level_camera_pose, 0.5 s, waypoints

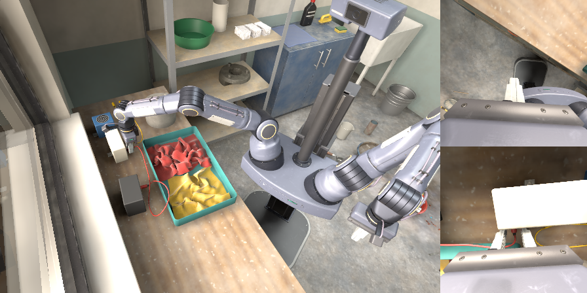R -345 988 842, -6 100 -4, -49 1 87, 30. L 475 754 340, 0 100 0, -81 0 58, 0. Base. Camera 1042, 6 75 66, 100 -8 0
R414747460494600496451501587030 L619689335500600500419500558000 B500500500

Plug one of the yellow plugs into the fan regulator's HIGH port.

R413724463493600500501500600030
